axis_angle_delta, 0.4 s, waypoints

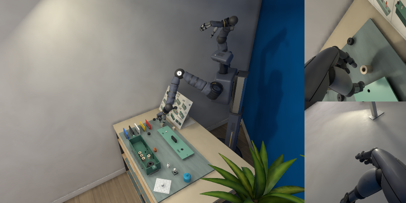R 222 7 826, 68 7 -73, 59 54 60, 96, tips 15 -12 123, 21 106 124, 4 106 125, -13 107 122, -28 104 102. L 493 417 72, 0 30 -95, -89 43 14, 23, tips 15 -21 124, 15 -74 125, 6 -43 74, -10 -41 66, -21 -39 59. Base. Camera -243 1628 1219, 47 -70 -53, -86 -51 -10

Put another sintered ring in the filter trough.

right position: 0.0 0.1 0.0
left position: 0.2 -0.9 -0.2; rotation: 0.61 -0.52 -0.61 5.8; gripper: 2.3; thumb: 0.0 0.0 0.0; index: 0.0 0.0 0.0; middle: 0.0 0.0 0.0; ring: 0.0 0.0 0.0; little: 0.1 0.0 0.0
base: 0.0 0.0 0.0
